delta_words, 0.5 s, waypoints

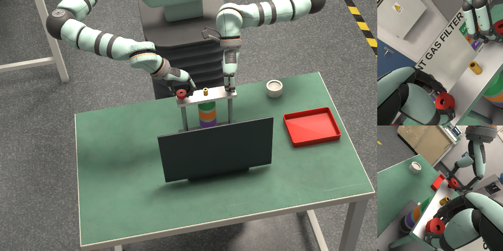R -122 1251 1247, -2 100 -1, 100 2 8, 23, tips 15 23 104, 18 58 105, 3 59 105. L 26 1251 1271, 0 100 0, -2 0 100, 24, tips 12 -22 104, 18 -58 105, 3 -58 105. Base. Camera 1479, -6 75 66, 100 8 0

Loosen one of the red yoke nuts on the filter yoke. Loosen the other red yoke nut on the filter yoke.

R near 1 tipaway 1 ccw 32 tipright 1 open 3t500499500i499501500m500502500 L near 3 ccw 32 open 3t500502500i500498500m500498500 B500500500
